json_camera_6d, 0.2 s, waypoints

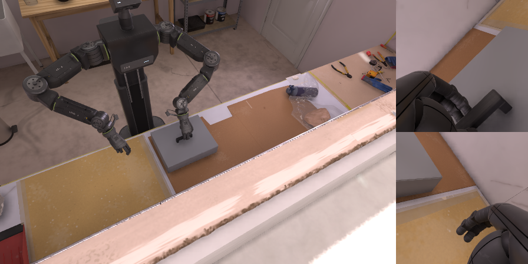R -386 87 1222, -7 56 83, 78 54 -30, 54, tips 12 6 105, 20 73 106, 6 72 106, -9 33 55, -18 33 50. L -78 26 1360, -5 60 80, -41 -74 53, 13, tips 13 -26 104, 20 -52 105, 5 -51 105, -9 -36 47, -18 -35 43. Base. Camera 1248, 7 -56 -83
{"right": {"position": [-0.386, 0.087, 1.222], "rotation": [0.620, -0.626, 0.474, 0.782, 0.545, -0.303], "gripper": 0.054, "thumb": [0.012, 0.006, 0.105], "index": [0.020, 0.073, 0.106], "middle": [0.006, 0.072, 0.106], "ring": [-0.009, 0.033, 0.055], "little": [-0.018, 0.033, 0.050]}, "left": {"position": [-0.078, 0.026, 1.360], "rotation": [-0.911, 0.298, -0.287, -0.410, -0.740, 0.533], "gripper": 0.013, "thumb": [0.013, -0.026, 0.104], "index": [0.020, -0.052, 0.105], "middle": [0.005, -0.051, 0.105], "ring": [-0.009, -0.036, 0.047], "little": [-0.018, -0.035, 0.043]}, "base": [0.000, 0.000, 0.000]}

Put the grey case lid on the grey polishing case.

{"right": {"position": [-0.386, 0.087, 1.222], "rotation": [0.619, -0.626, 0.474, 0.782, 0.545, -0.303], "gripper": 0.055, "thumb": [0.012, 0.006, 0.105], "index": [0.020, 0.073, 0.106], "middle": [0.006, 0.072, 0.106], "ring": [-0.009, 0.033, 0.055], "little": [-0.018, 0.033, 0.050]}, "left": {"position": [-0.078, 0.027, 1.363], "rotation": [-0.912, 0.295, -0.285, -0.406, -0.742, 0.534], "gripper": 0.000, "thumb": [0.016, -0.043, 0.098], "index": [0.018, -0.042, 0.102], "middle": [0.005, -0.043, 0.101], "ring": [-0.009, -0.036, 0.047], "little": [-0.018, -0.035, 0.043]}, "base": [0.000, 0.000, 0.000]}
